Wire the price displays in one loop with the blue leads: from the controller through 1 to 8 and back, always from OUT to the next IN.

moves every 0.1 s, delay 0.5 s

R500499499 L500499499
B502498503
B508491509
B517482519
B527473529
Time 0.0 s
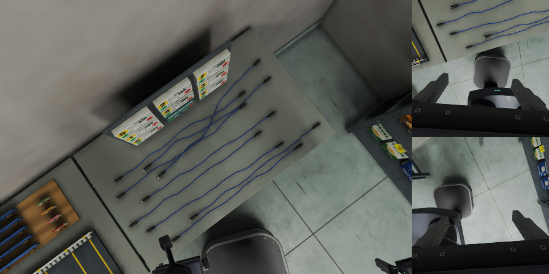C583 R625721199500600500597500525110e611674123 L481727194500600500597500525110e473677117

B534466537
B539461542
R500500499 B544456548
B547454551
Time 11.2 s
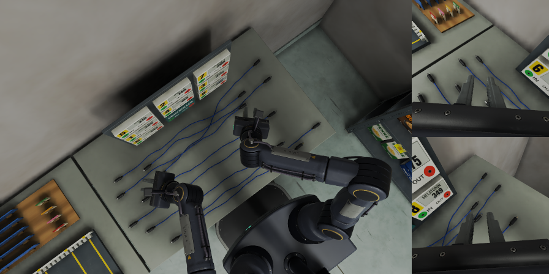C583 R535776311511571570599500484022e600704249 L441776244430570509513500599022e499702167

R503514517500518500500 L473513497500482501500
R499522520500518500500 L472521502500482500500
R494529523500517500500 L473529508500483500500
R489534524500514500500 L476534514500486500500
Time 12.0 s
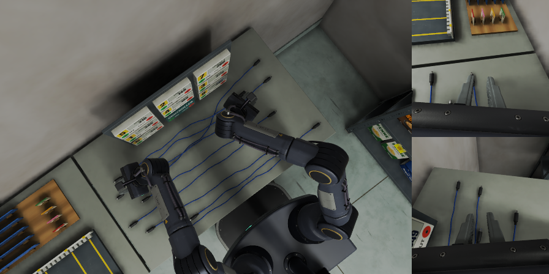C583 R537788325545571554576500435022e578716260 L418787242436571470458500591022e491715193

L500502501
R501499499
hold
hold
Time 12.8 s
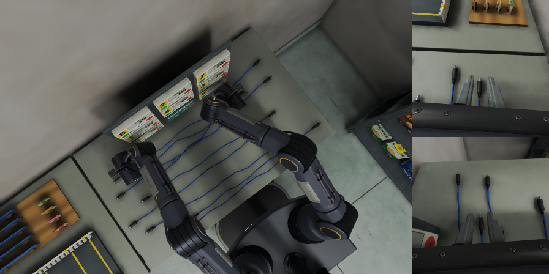C583 R532802334553571546566500425022e563733268 L409802249441571461445500583022e484733209

R502519500 L499519499501502500500
R501517500 L500517499
R500514499 L501514499
R501507499 L501507500
R501502499
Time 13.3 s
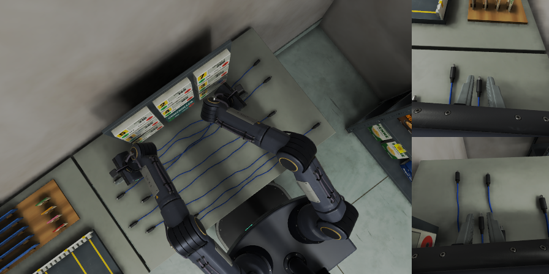C583 R532805335553571547566500425022e563734268 L409805249440570462447500585022e484734210

hold
R501500499500500500478 L501500499500500500478
hold
hold
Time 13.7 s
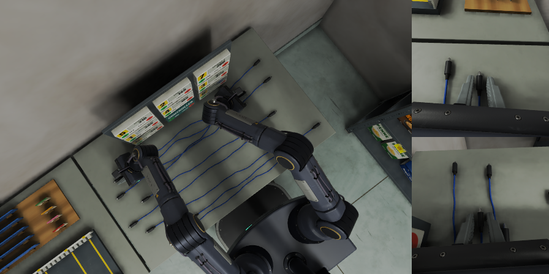C583 R532813335552571548567500426022e562736269 L409813249439570463448499585022e483736211

hold
hold
hold
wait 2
R501492498500498501500 L502492499500503500500
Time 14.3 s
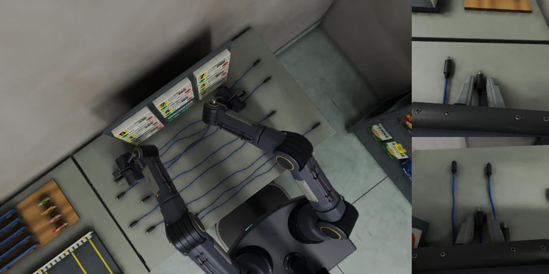C583 R532813335552570548567500426021e562736269 L409813249439570463448500585022e483736211

R501484495500495501500e511487498 L505483497500505500500
R501472489500491500500 L510468494501509500500
R501466484500487500500 L515459493501513499500
R497468480500484500500 L519454494500516499500
R494474478500482500500 L523453495500519500500e513463460
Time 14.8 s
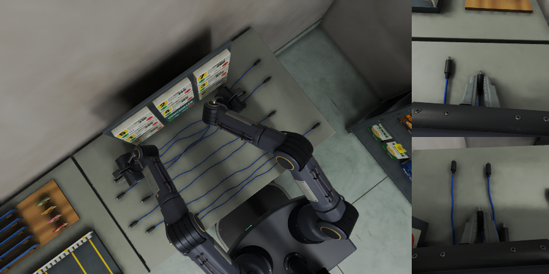C583 R533813334552570548567500426011e561736269 L409813249439570463448500585011e483736211

R491481477500481500500 L524455497500520500500
R489484476500480500500 L524457497500520500500
R488487477500480500500 L524461498500519500500
R487488478500480500500 L525463500500519500500
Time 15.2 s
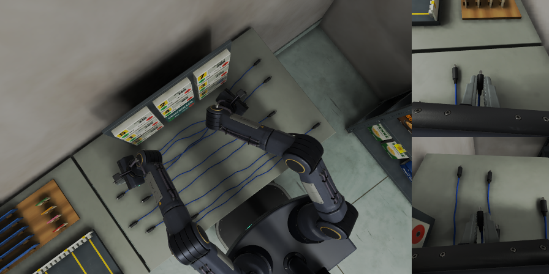C583 R532804331546571554576500435011e568727266 L412802247435571472459499591011e487725203

R487489480500481500500 L523469501500519500500
R484491480500481500500 L522472504500520500500
R483493482500481500500 L520478506500520500500
R481495483500480500500 L519482509500520500500
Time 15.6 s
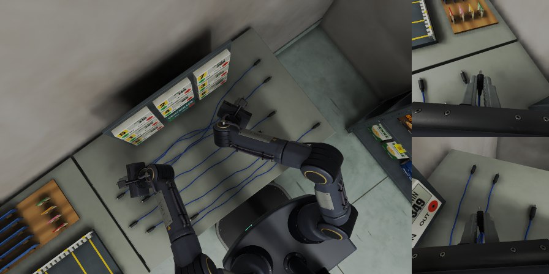C583 R529795321529571564591501458011e576716259 L422784246430571491486500599011e493710185

R481497485500481500500 L518488511500519500500
R479498485500480500500 L518492513500520500500
R477500486500481500500 L517497514500520500500
R476501487500480501500 L516499516500520500500
